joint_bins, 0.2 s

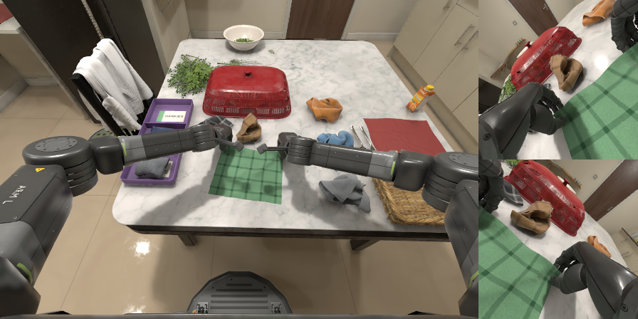R joints 65 35 -95 89 20 -56 84, 561 -155 28, 14 -1 -99, 99 -4 14, 12, tips 15 33 125, 21 60 126, 4 60 125, -13 60 122, -27 62 110. L joints 69 22 -97 74 31 -40 65, 595 50 27, 12 -5 -99, -94 30 -13, 13, tips 15 -32 125, 21 -60 125, 4 -61 126, -13 -60 122, -28 -62 109. Torso joints 318. Base. Head 0 52. Camera 80 0 641, 60 0 -80, 0 -100 0

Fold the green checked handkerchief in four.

129 128 128 127 133 128 125 45 128 127 128 128 130 128 128 131 128 128 130 128 128 129 128 129 127 127 127 132 127 125 50 128 130 128 128 125 128 128 126 128 128 126 128 128 126 128 128 128 128 128 128 128
